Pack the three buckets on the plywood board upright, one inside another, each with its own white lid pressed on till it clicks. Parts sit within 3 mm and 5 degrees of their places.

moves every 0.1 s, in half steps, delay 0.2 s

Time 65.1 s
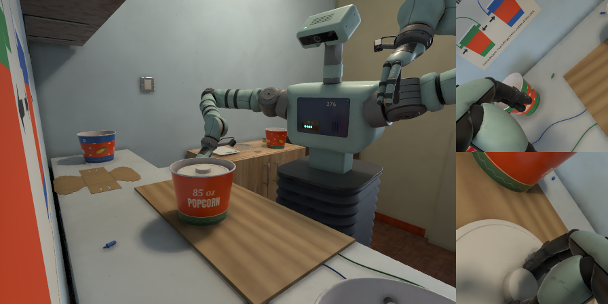C512 R480574464500600500444500417035t513515604i518562605m503563605e482503552 L585501379500600500571500570080t513510603i518411604m503410605e672474376

R502478501
R502458501
R502436501
R501416498
R502404496
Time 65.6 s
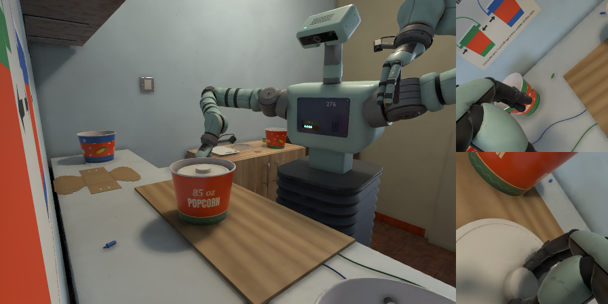C512 R480567464500600500444500417034t512516604i517562605m504563605e483498554 L585501379500600500571500570080t513510603i518411604m503410605e672474376

R503398486
R504400472
R503410454e480488462
R506426432
R508446415
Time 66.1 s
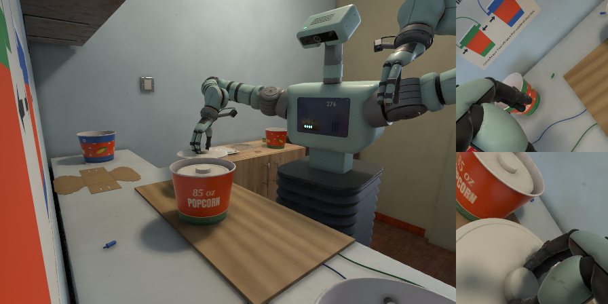C512 R480539457500600500444500417034t512516604i517562605m504563605e483489551 L585501379500600500571500570080t513510603i518411604m503410605e672474376

R508468404
R510486400500500500500
R510496400
R509502402
R509504405
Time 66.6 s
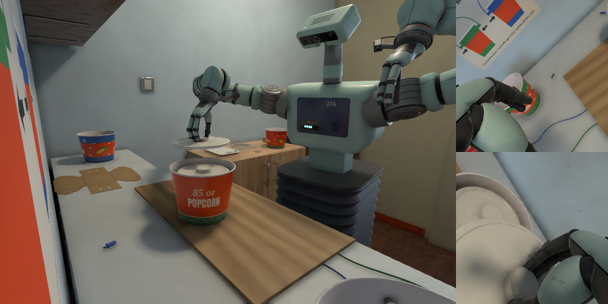C512 R482531434501600501444501417034t512516604i517562605m504563605e474494521 L584501379500600500571500570080t513510603i518411604m503410605e672474376

R507502422
R505502446
R503500470
R501500489
hold
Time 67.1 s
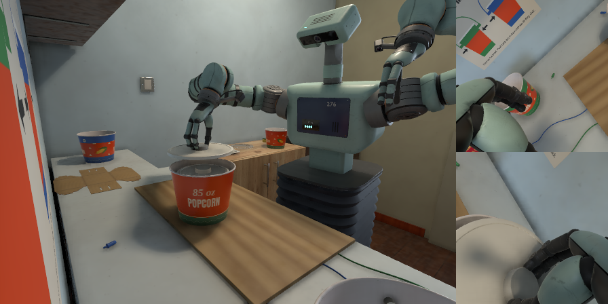C512 R484532412500600501444501417034t512516604i517562605m504563605e475496502 L585501379500600500571500570080t513510603i518411604m503410605e672474376

hold
hold
hold
R507506488
R512516475
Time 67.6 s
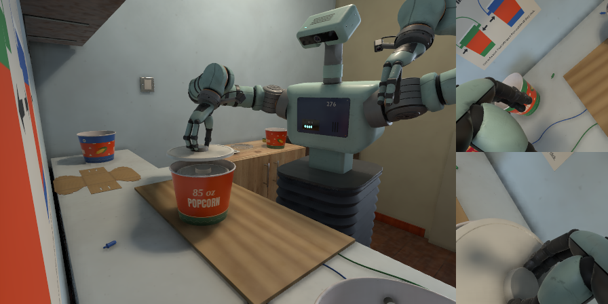C512 R484532411500600500444500417034t512516604i517562605m504563605e475497502 L585501379500600500571500570080t513510603i518411604m503410605e672474376

R511526476501500503500
R508534486
R505530496
R502524501
R501520503
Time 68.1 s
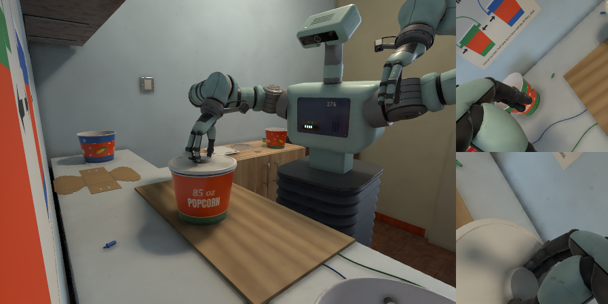C512 R486541406499600501444500417034t512516604i517562605m504563605e476501496 L585501379500600500571500570080t513510603i518411604m503410605e672474376

R501524503
R501524503
R499524502
hold
hold
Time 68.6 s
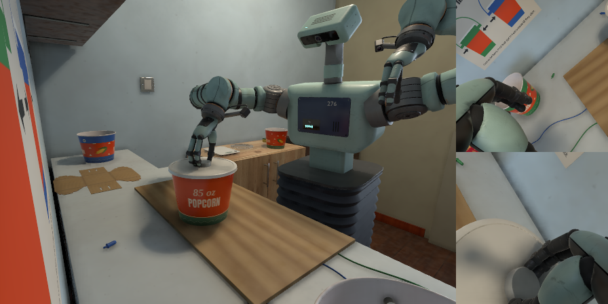C512 R486541406499600500444500417034t512517604i517563605m504563605e476502496 L585501380500600500571500570080t513510603i518411604m503410605e672474376

R499514502
R499504502
R499492502
R500484504
R495478509
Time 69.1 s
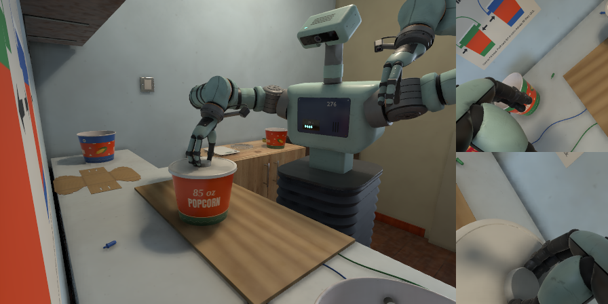C512 R486541406499600501444500417034t512516604i517562605m504563605e476502496 L584501379500600500571500570080t513510603i518411604m503410605e672474375

R491480513
R491486513
R492490510
hold
hold
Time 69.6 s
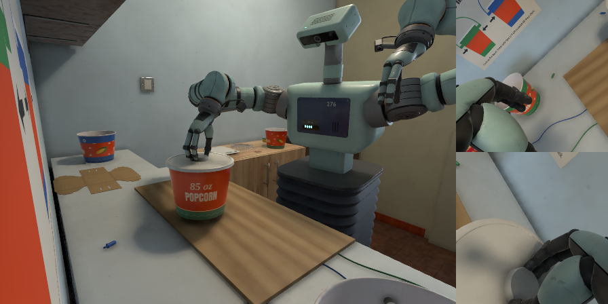C512 R484538408499600501444500417034t512516604i517562605m504563605e475500498 L585501379500600500571500570080t513510603i518411604m503410605e672474376

R499496502
hold
hold
hold
hold
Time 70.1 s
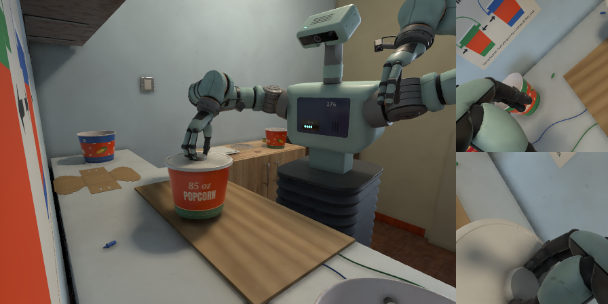C512 R483537408499600501444500417034t512516604i517562605m504563605e475500499 L585501379500600500571500570080t513510603i518411604m503410605e672474376

hold
R508504498
R515508494
R515508494
R511508497
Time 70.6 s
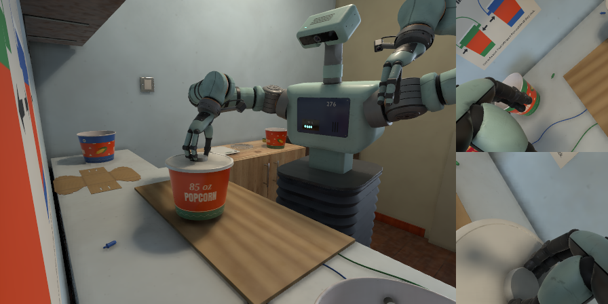C512 R484539407499600501444500417034t512516604i517562605m504563605e475500497 L585501379500600500571500570080t513510603i518411604m503410605e672474376

R504508500
R502506501
R501502503
hold
hold
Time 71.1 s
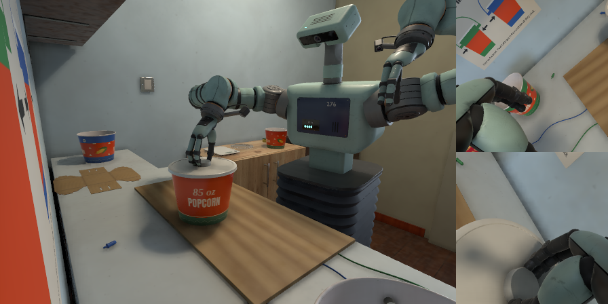C512 R486541406499600501444500417034t512516604i517562605m504563605e476502496 L585501379500600500571500570080t513510603i518411604m503410605e672474376

hold
hold
hold
R502498505
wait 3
Rt500506499i500496500m500498500
Rt500501500i500499500m500499500
Rt500499500i500501500m500501500
Rt500498500i500502500m500502500
Rt500498500i500502500m500503500
Rt500497500i500503500m500503500
hold
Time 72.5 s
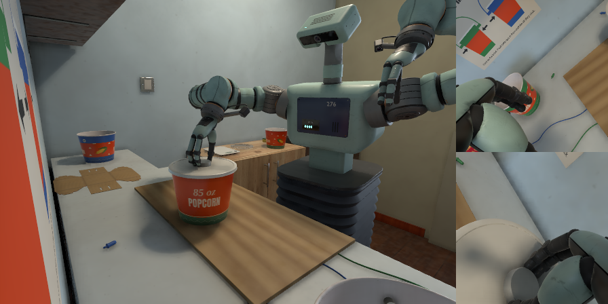C512 R486541406499600501444500417040t512513604i518565605m504566605e476502497 L585501379500600500571500570080t513510603i518411604m503410605e672474376

R499498502
R499494502
R501484503
R501472503
R503466504
R506454510
R512438523t501500500
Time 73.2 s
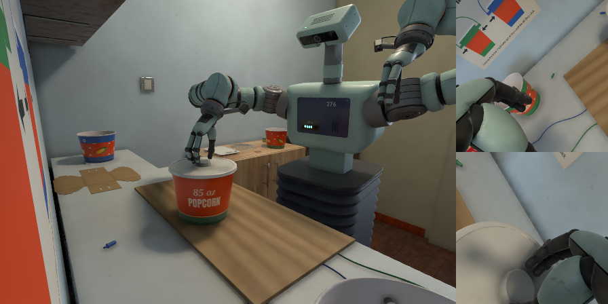C512 R486536406499600501444500417043t512512604i518567605m504567605e476499497 L585501379500600500571500570080t513510603i518411604m503410605e672474376

R524436543
R538450564
R544464577
R544472577
R536480563
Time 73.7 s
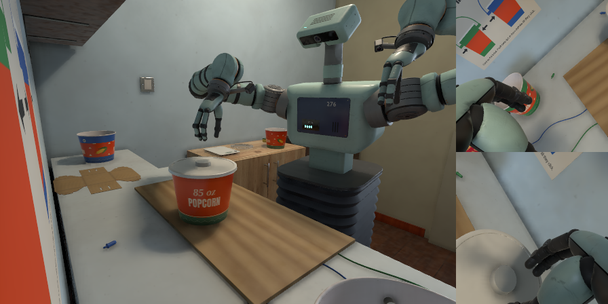C512 R494523419498600500444499417043t513512604i518567605m504567605e475488506 L585501379500600500571500570080t513510603i518411604m503410605e672474376

R528488545
R517492528
hold
hold
R501498503
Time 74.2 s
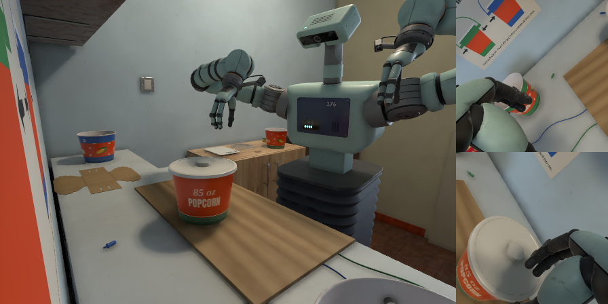C512 R500520430499600500444499417043t513512604i518567605m504567605e475484514 L585501379500600500571500570080t513510603i518411604m503410605e672474376

hold
hold
hold
hold
hold
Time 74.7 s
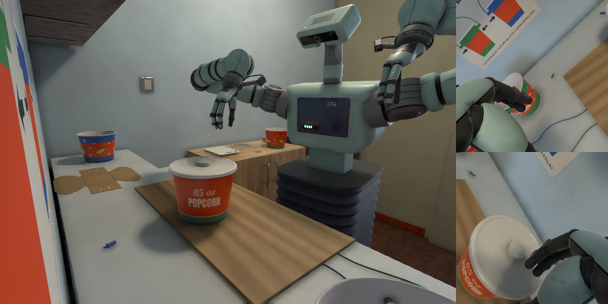C512 R500520430499600501444500417043t513512604i518567605m504567605e476484514 L585501379500600500571500570080t513510603i518411604m503410605e672474376

hold
hold
hold
hold
hold
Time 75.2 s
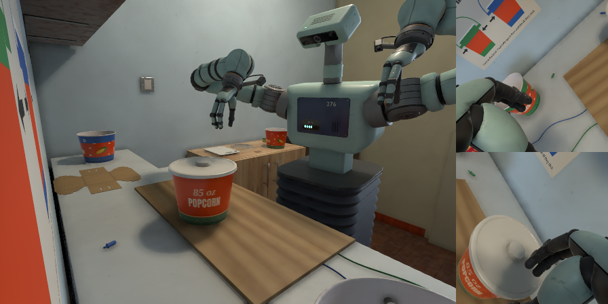C512 R500520430499600501444500417043t513512604i518567605m504567605e475484514 L585501379500600500571500570080t513510603i518411604m503410605e672474376

done
